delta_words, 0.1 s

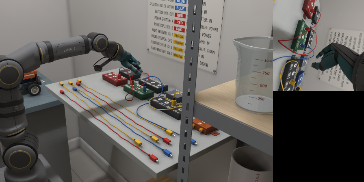R 11 377 1087, 72 68 -13, 20 -2 98, 10, tips 12 23 105, 13 55 105, 5 37 61. Base. Camera 511, 0 39 92, 100 0 0

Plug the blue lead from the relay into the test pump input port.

R right 10 up 5 near 73 cw 8 tipleft 1 close 1t500500500i500501500m500500501 B500500500
